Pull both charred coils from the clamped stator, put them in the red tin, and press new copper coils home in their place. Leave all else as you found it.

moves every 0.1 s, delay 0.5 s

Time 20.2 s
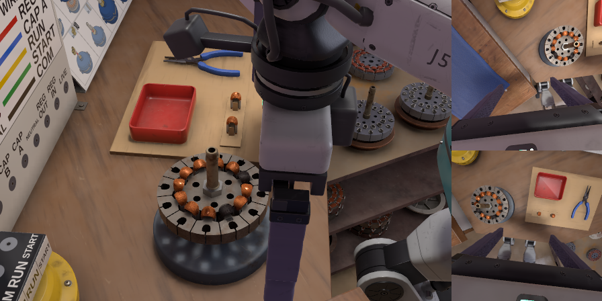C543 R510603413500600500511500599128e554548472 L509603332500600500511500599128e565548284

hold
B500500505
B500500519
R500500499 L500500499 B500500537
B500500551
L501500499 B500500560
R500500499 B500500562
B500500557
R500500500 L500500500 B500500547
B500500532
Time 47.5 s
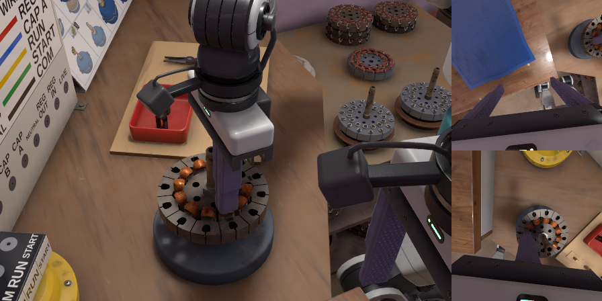C543 R496630364499600499460501592000e525564435 L532603303500600500481500598128e600548273

hold
hold
hold
hold
R502493501501500499500
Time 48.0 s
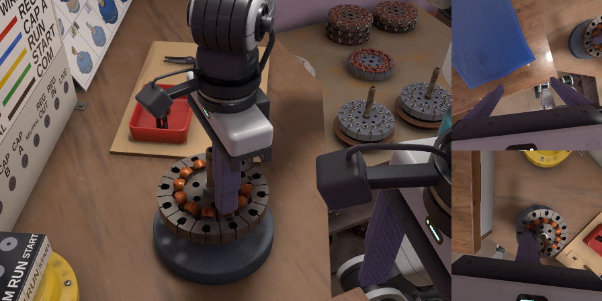C543 R496630364500600500460500592000e525564434 L532603302500600500481500598128e600548273

R504484503501501499500 L500501500
R510477508500503500500
R517477517500505500500
R519483530500507500500
R516491542500507499528e505486545
R510499549500508499500
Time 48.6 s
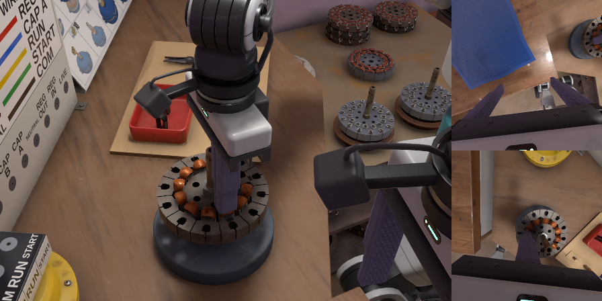C543 R496629364500600500460500592000e526563433 L532603302500600500481500598128e600548273

R504505552500508499500
R500509554501508499500
R498510554501508499500e510505547
R497510553501509499500e513506545
R496510553501509500500e513510543
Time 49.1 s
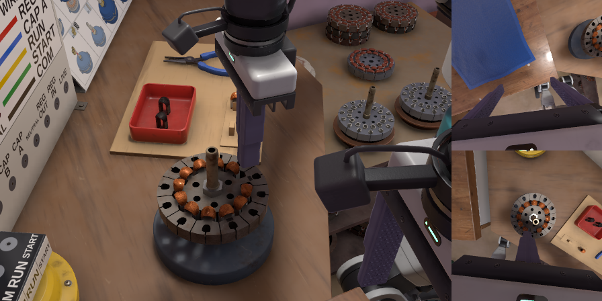C543 R504619377500600500469500595000e528556449 L532603302500600500481500598128e600548273

R495512553501508500500e515513542
R496513552501508499500e517515540
R496516551501508499500e518517537
R496519549501508500500e518519534
R496524543501508500500e516520529
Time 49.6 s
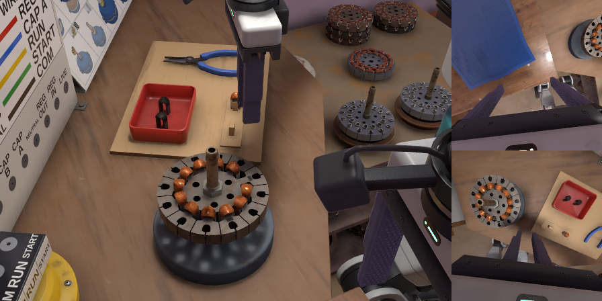C543 R504624407500600500485500599028e533558476 L532603302500600500481500598128e600548273

R497528535501507500500e513518522
R498525521500505500500
R500519509500503500500
R500511502
hold
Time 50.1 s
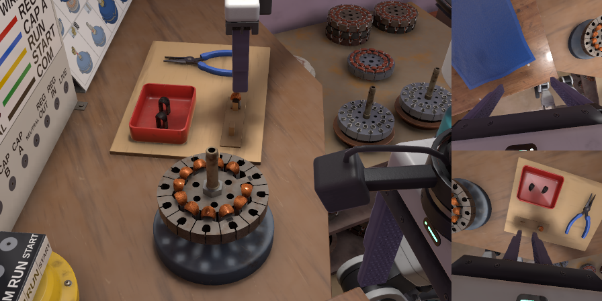C543 R502632435501600500501500600028e542567498 L532603302500600500481500598128e600548273

hold
R500500500
hold
R499503500
R499507499
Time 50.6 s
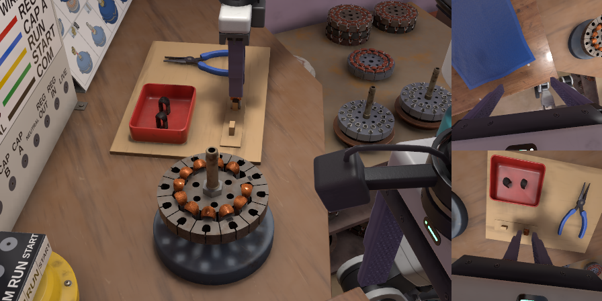C543 R501643446501600500509500600028e546574505 L532603302500600500481500598128e600548273

R499509499
R500508500
R500506500
R500504500
R500502500
R500501500
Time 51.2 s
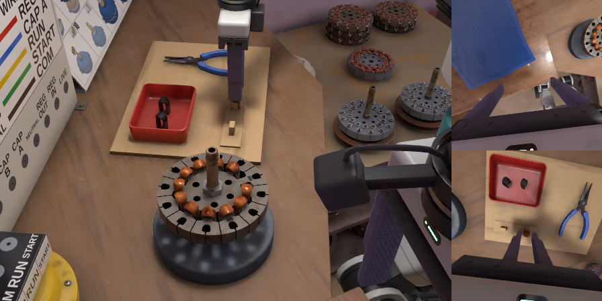C543 R501645446501600500509500600028e546574505 L532603302500600500481500598128e600548273

R500500500500500500472
R500500500
hold
hold
hold
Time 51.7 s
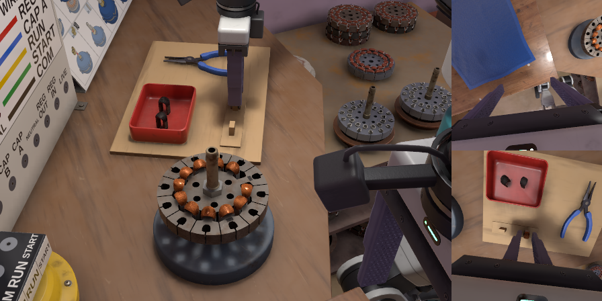C543 R500648446501600500509500600028e545575505 L532603302500600500481500598128e600548273

hold
R500499500
R500492500
R500484499500501500500
R500475493500506500500
R500469485501512500500e495481487
R500469475501516500500e491477480
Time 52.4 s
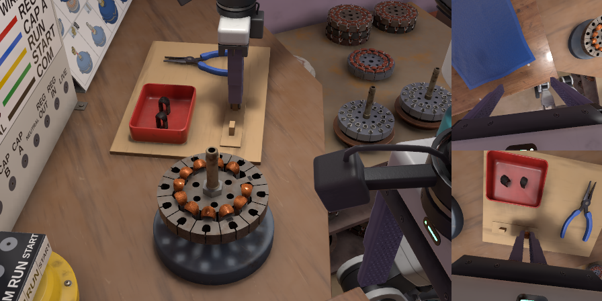C543 R501648446501600500509500600013e545575505 L532603302500600500481500598128e600548273

R501472467500517500500e488477475
R501476462500517500500e487478472
R500479459499518500500e487480469
R500482458499518500500e489481467
R501484458500517500500
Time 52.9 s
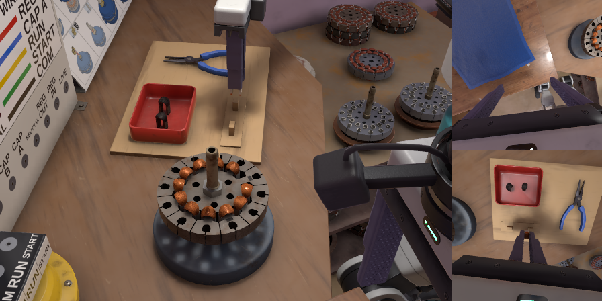C543 R500636441501600501522499598013e545570503 L532603302500600500481500598128e600548273

R501484457500517500500
R501485457499518500500
R501487457499518500500
R501489456499517501500e497486461
R500494455500517501500e498488459
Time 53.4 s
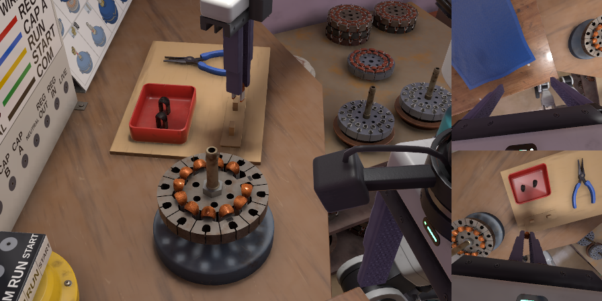C543 R501624419501600501553499585013e538558486 L532603302500600500481500598128e600548273

R500501457500517500500e497495460
R500511463499516500500
R500518472499514501500
R500519485499509501500
R500517495499504500500
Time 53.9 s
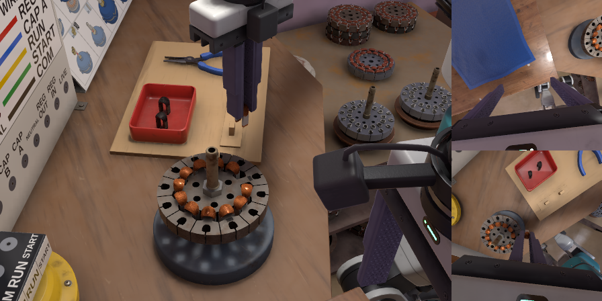C543 R502616395501600500578499562013e534550464 L532603302500600500481500598128e600548273

R500510499
R500503500500500500500
hold
hold
hold
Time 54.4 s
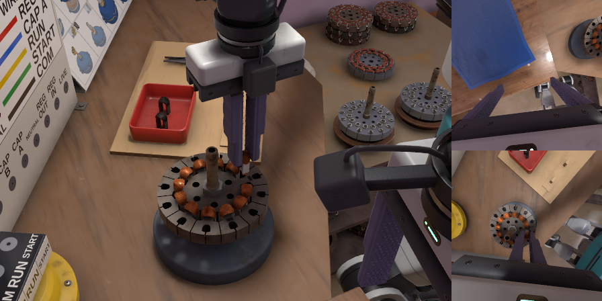C543 R502624379501600500591499541013e532550448 L532603302500600500481500598128e600548273

R501501501
R501503501
R500504500
R500505500
R500505500
R500505500
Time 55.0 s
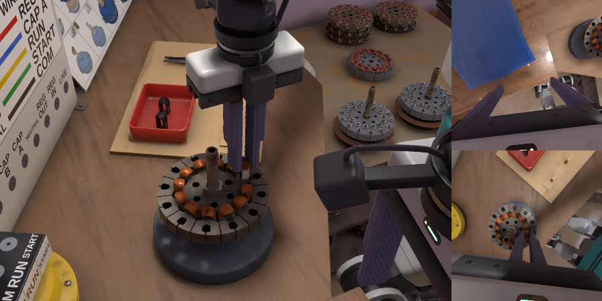C543 R502625379501600500591499541013e531551448 L532603302500600500481500598128e600548273

R500505500
R500505500
R500505500
R500505500
R500505500
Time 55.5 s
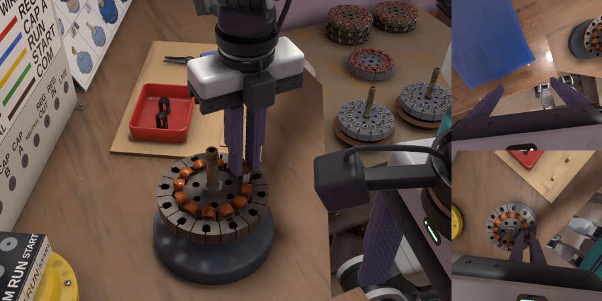C543 R502628379501600500591499541013e531552448 L532603302500600500481500598128e600548273

R500504500
R500503500
hold
hold
hold
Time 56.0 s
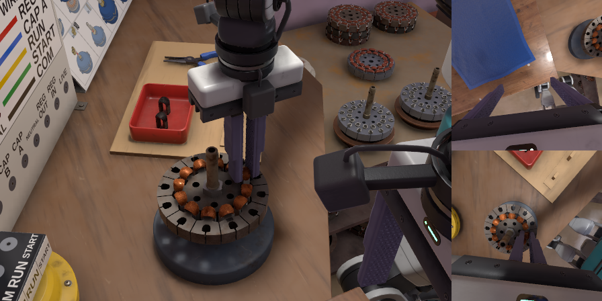C543 R502631379501600500591499541013e530553448 L532603302500600500481500598128e600548273

R500500500500500500510
R500500500500500500508
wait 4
R500498500
R500496500
R500495500
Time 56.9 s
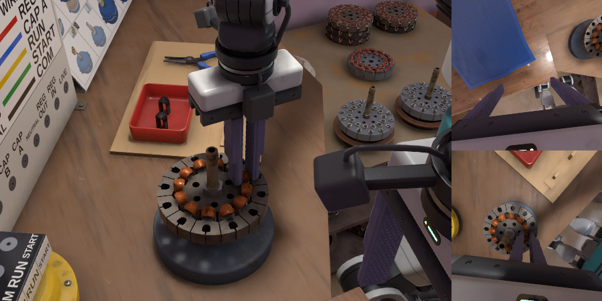C543 R502632379501600500591500541013e530553449 L532603302500600500481500598128e600548273

R500494500
R500495500
hold
hold
R500500500500500500478
